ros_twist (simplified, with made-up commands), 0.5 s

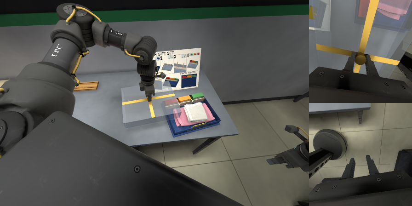R 399 -400 165, 0 0 -100, 65 -76 0, 34. L 473 233 173, 0 0 -100, -80 -60 0, 29. Base. Head 25 54. Camera 117 31 679, 53 25 -81, 42 -91 0

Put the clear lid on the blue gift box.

right_twist: {linear: {x: 0.000, y: 0.000, z: 0.000}, angular: {x: 0.00, y: 0.00, z: 0.00}}
right_gripper: {position: 0.034}
left_twist: {linear: {x: 0.090, y: -0.220, z: -0.002}, angular: {x: 0.00, y: 0.00, z: 0.05}}
left_gripper: {position: 0.001}
cmd_vel: {linear: {x: 0.000, y: 0.000}, angular: {z: 0.000}}
head: {pan: 0.00, tilt: 0.00}
